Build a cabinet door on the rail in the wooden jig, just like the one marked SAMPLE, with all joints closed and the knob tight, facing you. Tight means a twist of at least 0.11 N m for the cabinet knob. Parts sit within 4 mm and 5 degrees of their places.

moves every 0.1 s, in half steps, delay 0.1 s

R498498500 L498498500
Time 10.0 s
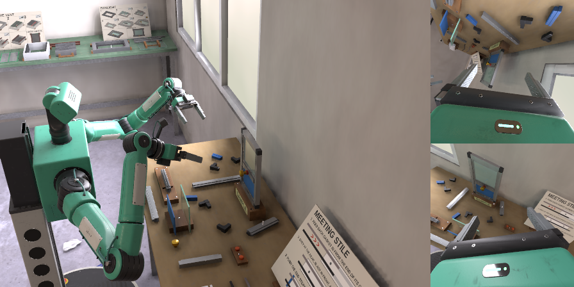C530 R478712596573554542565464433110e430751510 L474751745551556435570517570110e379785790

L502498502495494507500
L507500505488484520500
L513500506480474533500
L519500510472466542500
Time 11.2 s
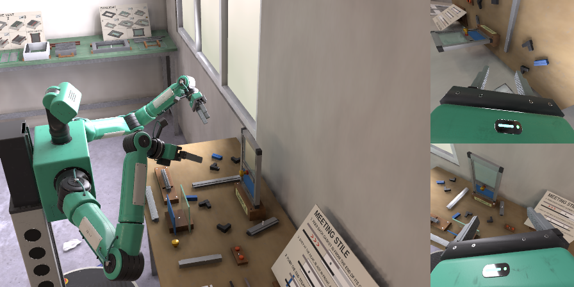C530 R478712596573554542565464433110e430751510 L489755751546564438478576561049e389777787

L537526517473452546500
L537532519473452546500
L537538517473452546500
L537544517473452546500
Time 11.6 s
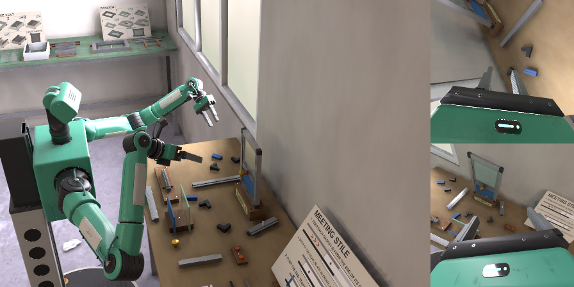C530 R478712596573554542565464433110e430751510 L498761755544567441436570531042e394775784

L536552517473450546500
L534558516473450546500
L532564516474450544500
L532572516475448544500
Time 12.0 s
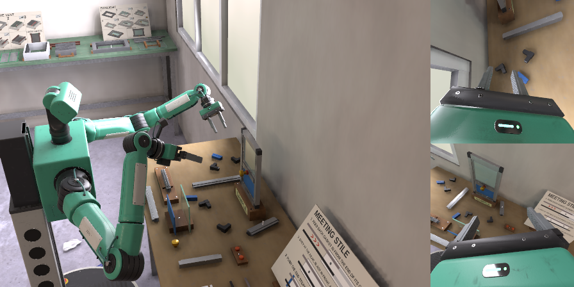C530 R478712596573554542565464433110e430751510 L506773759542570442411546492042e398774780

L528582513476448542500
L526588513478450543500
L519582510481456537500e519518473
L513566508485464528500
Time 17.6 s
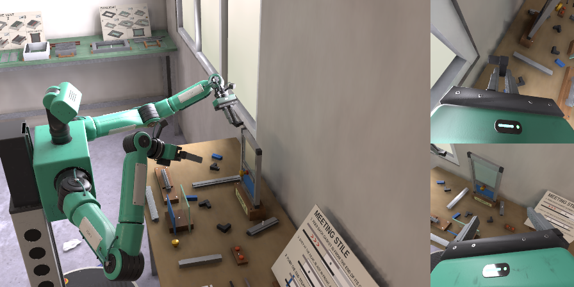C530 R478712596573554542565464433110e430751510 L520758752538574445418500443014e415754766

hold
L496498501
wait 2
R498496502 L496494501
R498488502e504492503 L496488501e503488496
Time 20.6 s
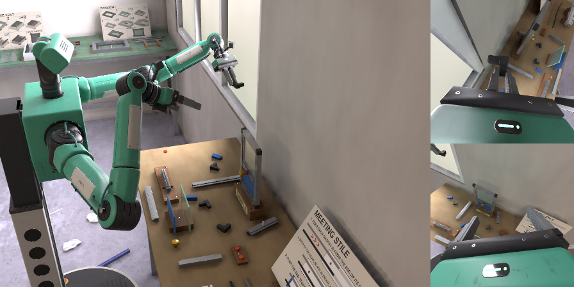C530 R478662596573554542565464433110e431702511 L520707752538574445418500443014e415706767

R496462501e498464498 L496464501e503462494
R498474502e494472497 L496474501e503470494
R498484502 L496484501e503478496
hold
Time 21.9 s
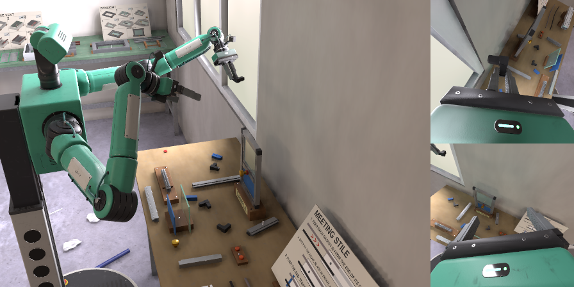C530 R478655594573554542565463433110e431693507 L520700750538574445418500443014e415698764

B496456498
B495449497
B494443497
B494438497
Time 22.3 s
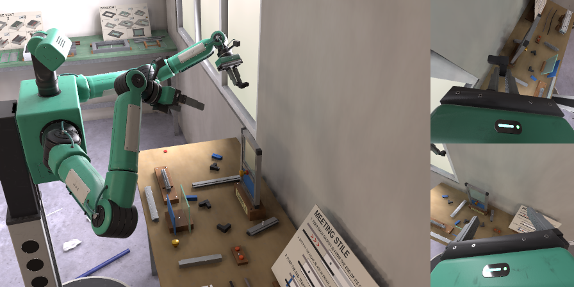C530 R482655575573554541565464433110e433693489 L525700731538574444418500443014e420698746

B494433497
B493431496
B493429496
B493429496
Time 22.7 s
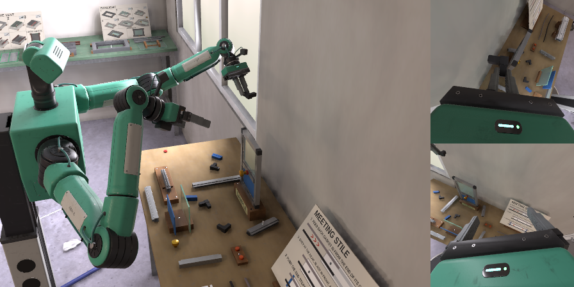C530 R487655547574554541564464432110e438693461 L531700702537574444417500444014e427698719

B493429496
B493432496
B493434496
B494439497
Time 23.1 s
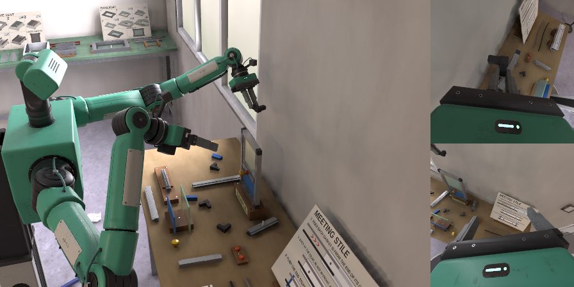C530 R492655516574554540563464431110e442693431 L539700671537574444416500445014e434698689

B495445497
B495451497
B496458497
L495498503 B497467498
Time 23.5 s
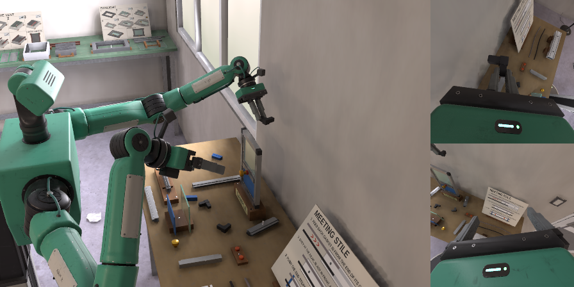C530 R496655491575554539563464431110e445693408 L544700645536574444416500446014e439698665

B498476499
B498485499
hold
hold
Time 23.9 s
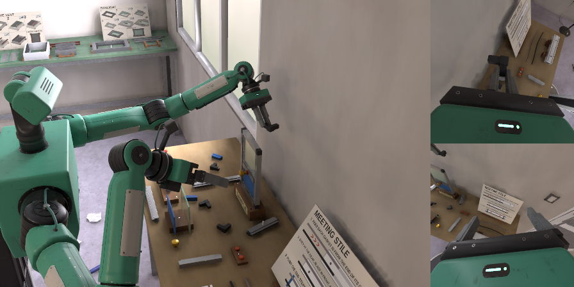C530 R498655479575554539562464431110e447693397 L546700634536574444416500446014e442698654

hold
hold
hold
hold
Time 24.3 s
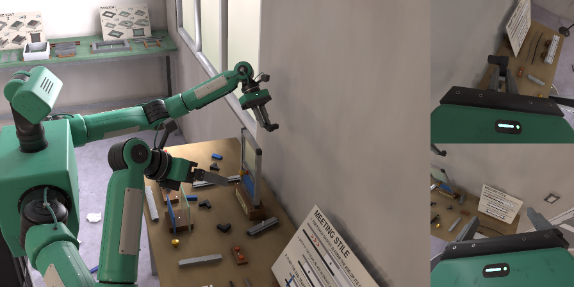C530 R498655480575554539562464431110e447693396 L546700634536574443416500446014e442698653

hold
hold
hold
hold
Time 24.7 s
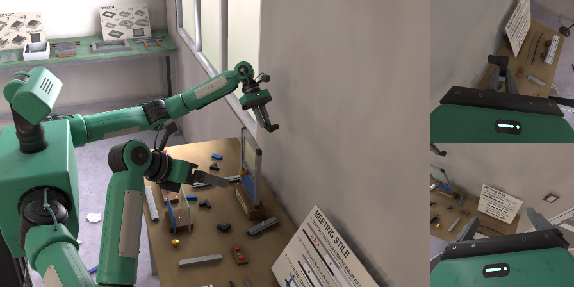C530 R498655479575554539562464431110e446693396 L546700633536574443416500446014e442698653

L493500503500502498500
L479504514508506489500
L462510530518514481500
L438518549527520473500
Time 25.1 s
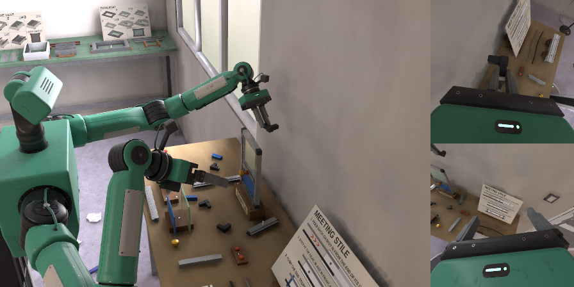C530 R498655479575554539562464431110e446693396 L545701634537574444415503448014e440699655

L421522563534526470500
L414524569536528470500
L414522569536528470500
L412522569533526474500
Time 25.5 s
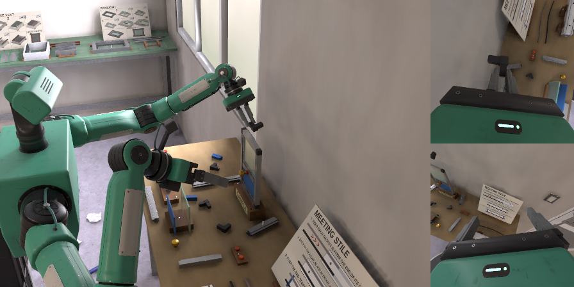C530 R498655480575554539562464431110e446693396 L531705646545577455411532466014e426710670

L412522569533524478500
L412524569532522480500
L412526567532522480500e404524547
L412528567532522482500e401520542
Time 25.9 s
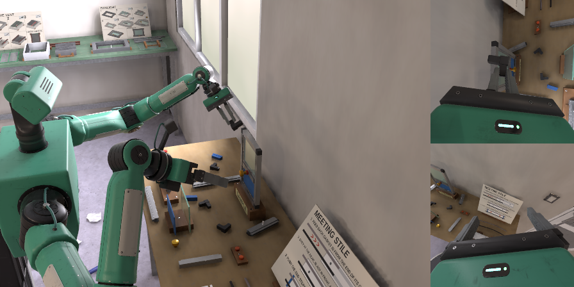C530 R498655480575554539562464431110e446693396 L513710660552578466415553492014e406717683

L414530567532522484500e397512538
L415532565531522485500
L415534565533520486500
L415538563533520488500
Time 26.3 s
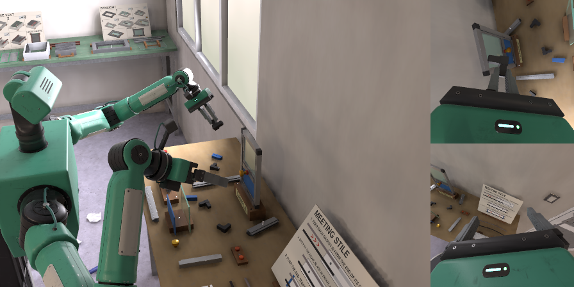C530 R498655480575554539562464431110e446693396 L496717674558578476424562518014e383720692

L417542564530520489500
L419548564530518489500
L422550561532518490500
L422552559532518492500
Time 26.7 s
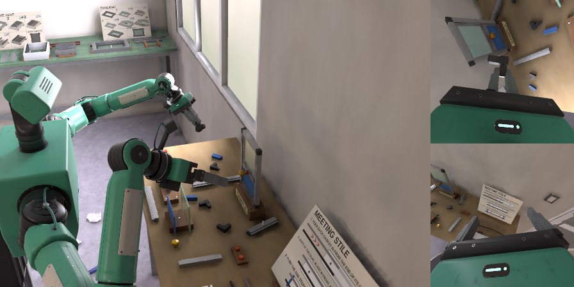C530 R498655480575554539562464431110e446693396 L479726688562577486433561542014e356714697

L422554557532518492500
L425558553532518494500
L429564552532518494500
L431568552532516494500
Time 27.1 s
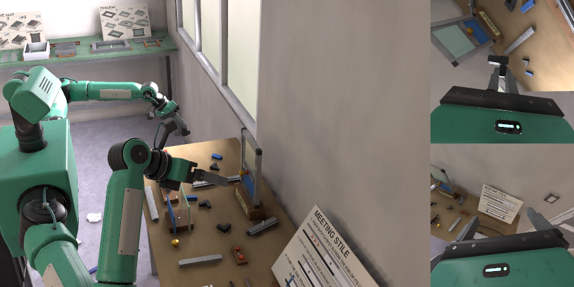C530 R498655480575554539562464431110e447693396 L463738700565576495444553564014e335688697

L433570553531516496500
L434576551531516496500
L438582547531516498500
L443586544531514498500
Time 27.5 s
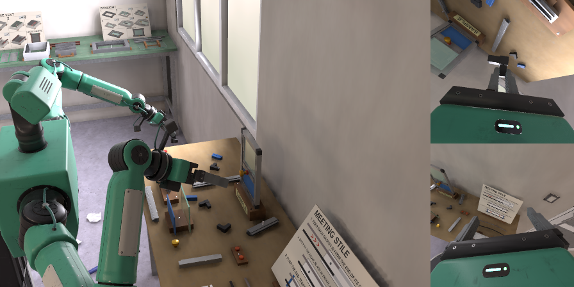C530 R498655480575554539562464431110e446693396 L450754711568573504454538580014e331670694

L448584539529514499500
L458572529523510498500
L469556523518508499500
L474548518516506501500
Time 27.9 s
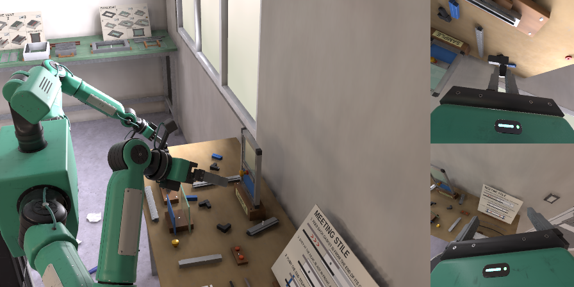C530 R498655480575554539562464431110e447693396 L440771719570570512463522590014e331673695

L477544516514506501500
L480534510510504500500
L486522508508502499500
L491516504506500499500
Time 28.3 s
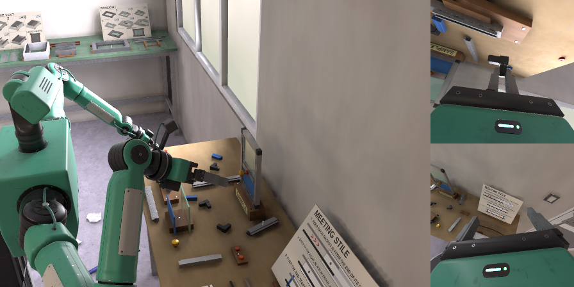C530 R498655480575554539562464431110e447693396 L435780723571569515467513594014e333676696

L491516504506500501500
L491518504506500501500
L491518504506500501500
L491516504506502499500e490528500
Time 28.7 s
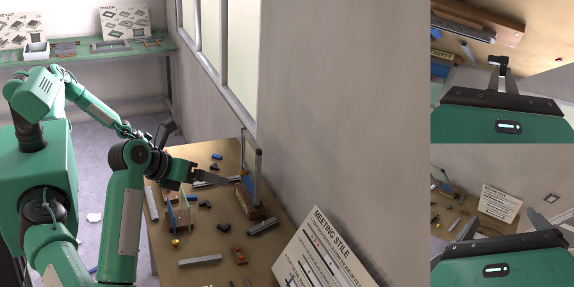C530 R498655480575554539562464431110e447693396 L434785724571569517468510594014e334678697

L491516504506502499500
L493516503504502499500
L489520504504502501500
L491518504506502501500
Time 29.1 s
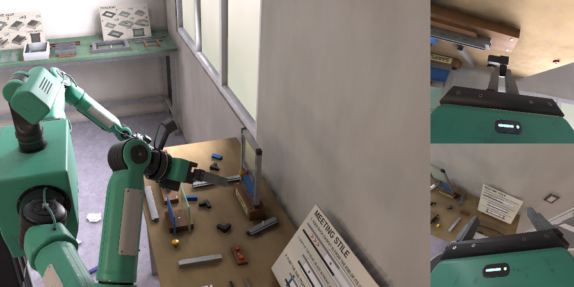C530 R498655480575554539562464431110e447694396 L432789725571568518470506595014e333682697

L491516504506502501500
L491516502504502501500
L491516502504502499500
L491514502504502501500
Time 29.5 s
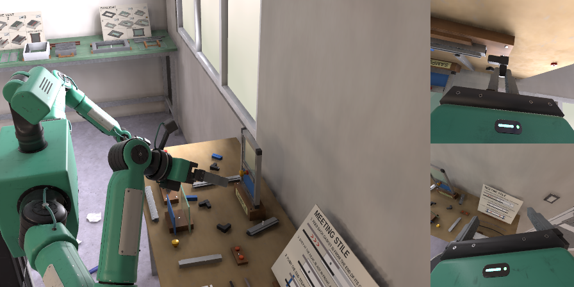C530 R498655480575554539562464431110e447694396 L431793726571568520471503596014e333685697

L494508501504502501500e433578479
Le433574479
Le437572480
L503504493e444570482
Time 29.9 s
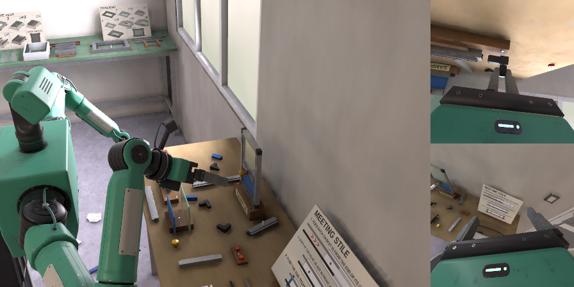C530 R498655480575554539562464431110e447694396 L430794727571567521472500596014e332687697

Le452564485
Le458560486
Le462552487
Le466546488
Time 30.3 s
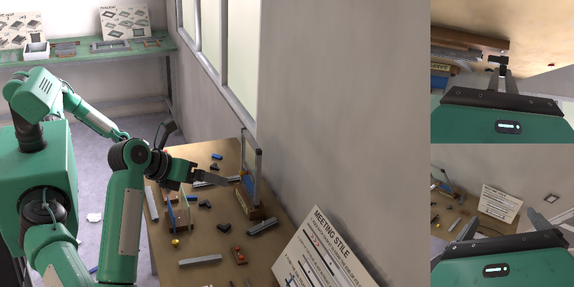C530 R498655480575554539562464431110e447694396 L430795727571567520472500596014e329690696

Le468540488
Le468538488
L498498500
hold
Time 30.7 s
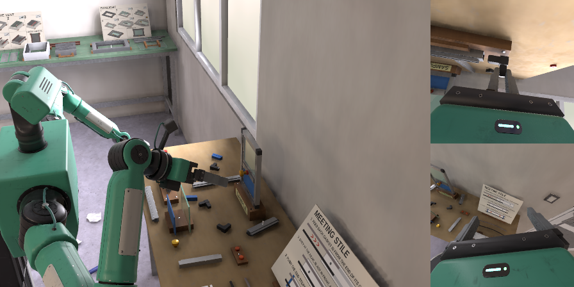C530 R498655480575554539562464431110e447694396 L431795726572567520473501596014e329691696

hold
L509504496500500498500
L518514489501498496500
L519512487
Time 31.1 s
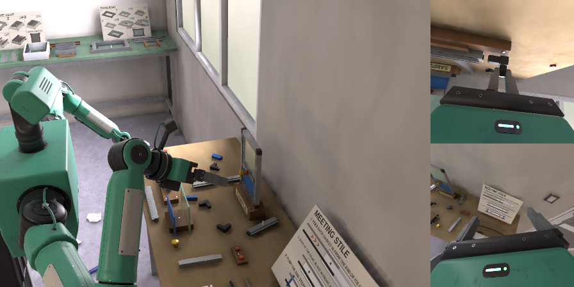C530 R498655480575554539562464431110e447694396 L431795726572567520473500596014e330691696

L508504487500500498500
L503502486
hold
L501504492
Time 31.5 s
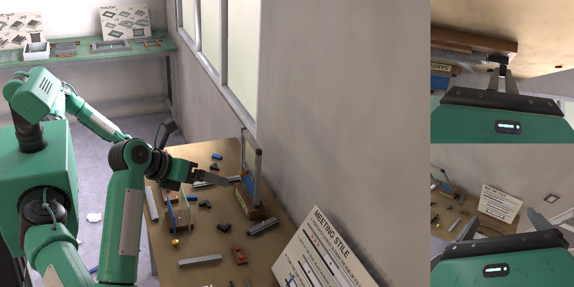C530 R498655480575554539562464431110e447694396 L434797724573565521472500596014e332693697

L501506494
L502504490
L503504486
hold
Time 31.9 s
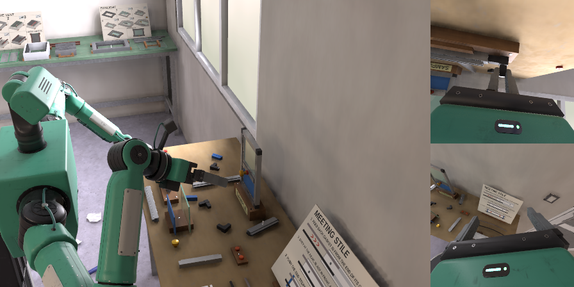C530 R498655480575554539562464431110e447694396 L434797723573565521472500596014e332693697

hold
L502502490
hold
hold
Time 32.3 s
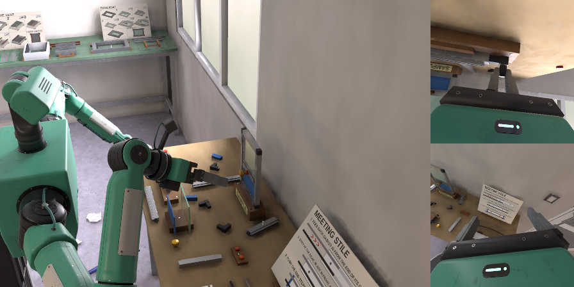C530 R498655480575554539562464431110e447694396 L434797723573565521472500596014e332693697

L502502488
L502502488
hold
hold
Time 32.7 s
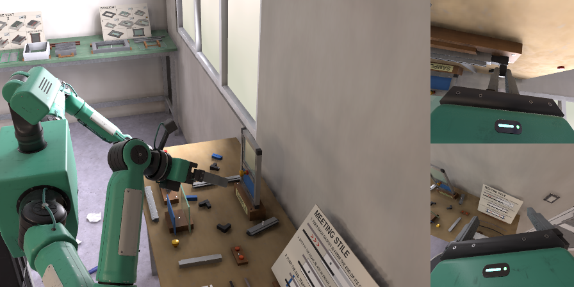C530 R498655480575554539562464431110e447694396 L434797722573565521472500596014e332693697

hold
L505502487
L506502477
L507502473
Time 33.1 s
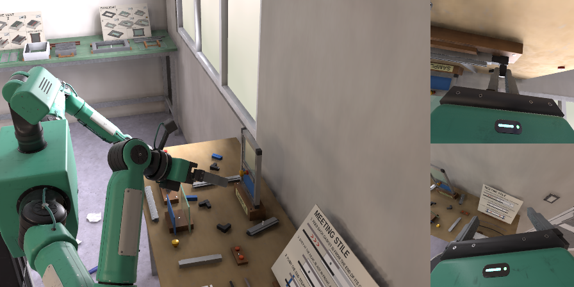C530 R498655480575554539562464431110e447694396 L435797721573566521472500596014e332693697

L507502475
hold
hold
L501502494
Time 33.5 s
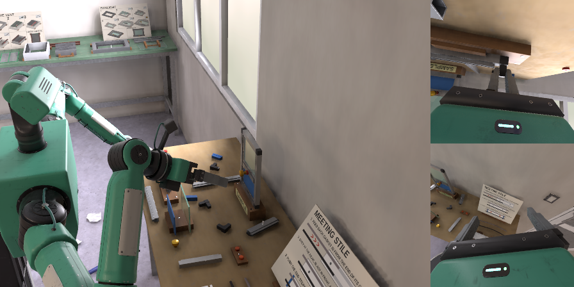C530 R498655480575554539562464431110e447694396 L436797717573566521472500596014e332693697

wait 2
L501502496
L500502498500500500511
L500502500
hold
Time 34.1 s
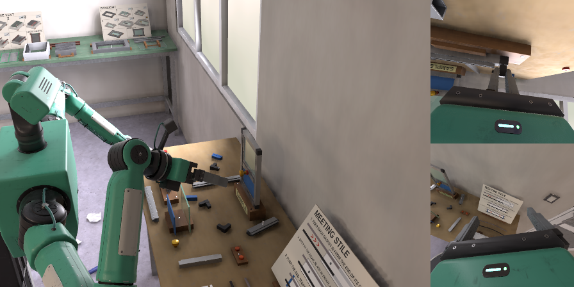C530 R498655480575554539562464431110e447694396 L436797717573566521472500596020e332693697

hold
L499500496
L485484491
L470462488
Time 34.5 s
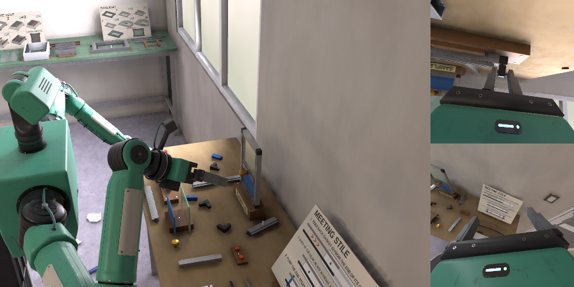C530 R498655480575554539562464431110e447694396 L435797718573565521472500596025e332693697

L457442488498500500500
L460434486496498499500
L477438481484484499500
L500450478470472498500
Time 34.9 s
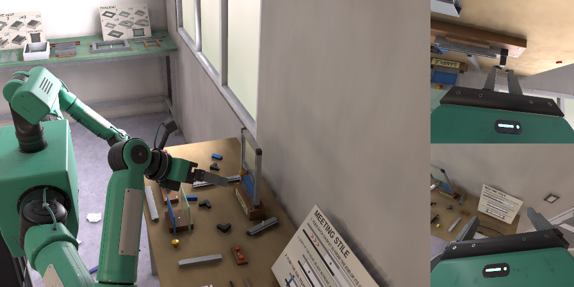C530 R498655480575554539562464431110e447694396 L429787715572566521471501596025e323685694

L520462471458462498500
L528468469454456497500
L531472463452452497500
L532472461452450497500e517500505
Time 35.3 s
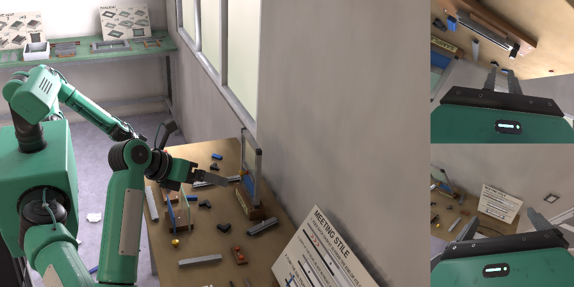C530 R498655480575554539562464431110e447694396 L431779710568571520449526582025e325676694

L534478458454448497500
L539480456454448497517
L539486454455446500500
L541488453457446500500
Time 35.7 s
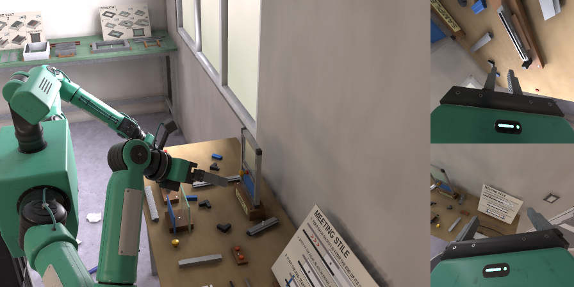C530 R498655480575554539562464431110e447694396 L439774702562577519425549545034e328678695

L543492453458444498500
L543494453460444499500
L544500451462444499500
L544502451464444499500
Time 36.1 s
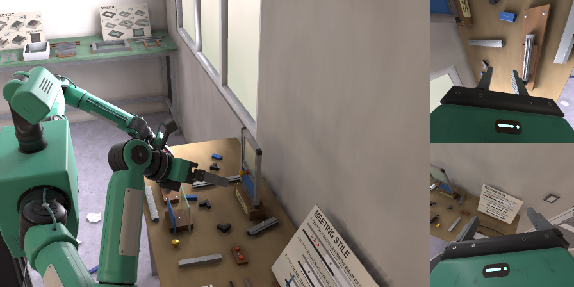C530 R498655480575554539562464431110e447694396 L448772692554582517417556495042e334690697

L546506450464442499500
L544510449464440499500
L544514449465440500500
L544516451467438502500
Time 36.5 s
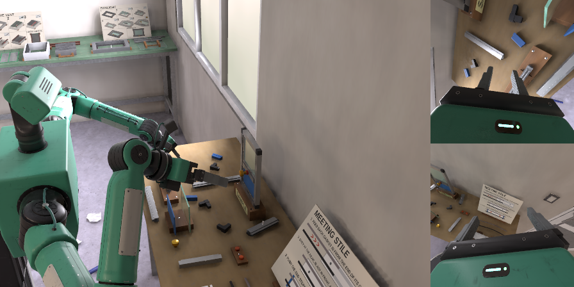C530 R498655480575554539562464431110e447694396 L457774682547587516429548448042e344705698

L543520453469438502500
L541524455471438501500
L537530456471438501500e565564478
L536534458473436501500
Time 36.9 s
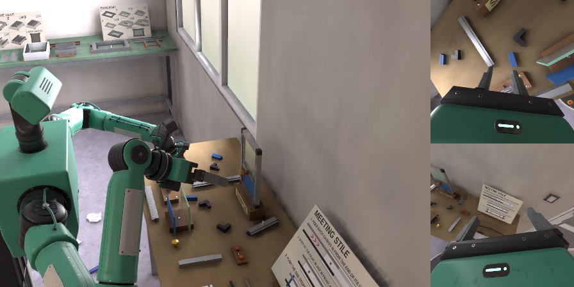C530 R498655480575554539562464431110e447694396 L467778672539591514460531414042e357721695

L534536460475436502500
L532540461475436503500
L529544467477438502500
L526548468479438502500
